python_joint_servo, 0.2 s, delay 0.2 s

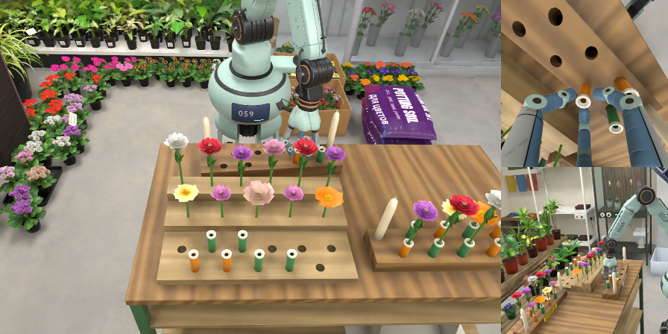R joints -20 22 119 -13 30 -77, 410 133 89, 9 -5 -100, -30 95 -8, 30, tips 0 -23 147, 20 11 147, -20 11 147. Torso joints 305. Base. Camera 1262 -60 820, -73 4 -69, 3 100 3
arm.servo_j([-0.354, 0.388, 2.078, -0.224, 0.531, -1.336])
arm.gripper.move(0.030)
arm.move_thumb(0.000, -0.023, 0.147)
arm.move_index(0.020, 0.011, 0.147)
arm.move_middle(-0.020, 0.011, 0.147)
torso.move(0.305)
base.move(0.000, 0.000, 0.000)

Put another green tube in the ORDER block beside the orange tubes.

arm.servo_j([-0.356, 0.228, 2.015, -0.166, 0.746, -1.410])
arm.gripper.move(0.035)
arm.move_thumb(0.000, -0.026, 0.147)
arm.move_index(0.022, 0.013, 0.147)
arm.move_middle(-0.022, 0.012, 0.147)
